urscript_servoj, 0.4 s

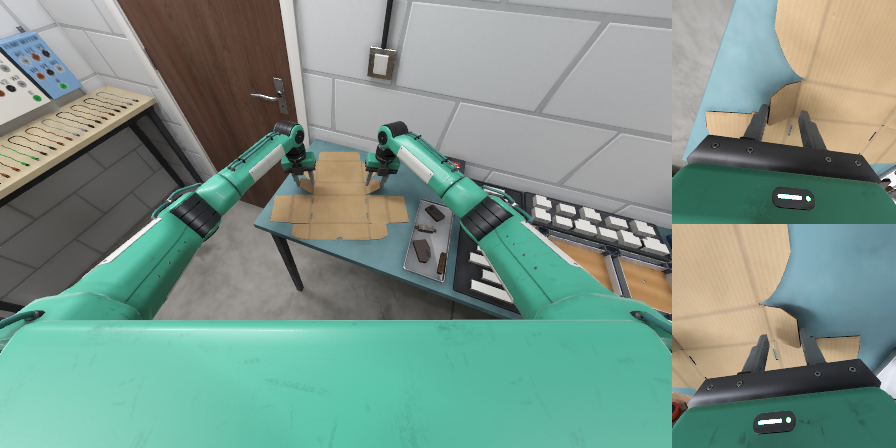R joints 58 17 -55 58 57 -88 31, 734 -150 46, 0 12 -99, -1 -99 -12, 46. L joints 59 13 -56 55 57 -88 32, 737 116 48, 0 -13 -99, 0 -99 13, 45. Torso joints 733. Base. Head 0 56. Camera 126 0 672, 56 0 -83, 0 -100 0
servoj([1.0080, 0.2943, -0.9598, 1.0097, 1.0017, -1.5358, 0.5475]) # right
rq_move(148) # right
servoj([1.0283, 0.2322, -0.9776, 0.9644, 0.9966, -1.5302, 0.5639]) # left
rq_move(150) # left
set_torso([0.733])
set_base([0.000, 0.000, 0.0000])
set_head([-0.0014, 0.9776])

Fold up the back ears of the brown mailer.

servoj([0.9994, 0.2387, -0.9089, 1.0076, 1.0464, -1.5117, 0.5641]) # right
rq_move(151) # right
servoj([1.0224, 0.1745, -0.9278, 0.9533, 1.0359, -1.5020, 0.5739]) # left
rq_move(152) # left
set_base([0.000, 0.000, 0.0001])
set_head([-0.0025, 0.9785])
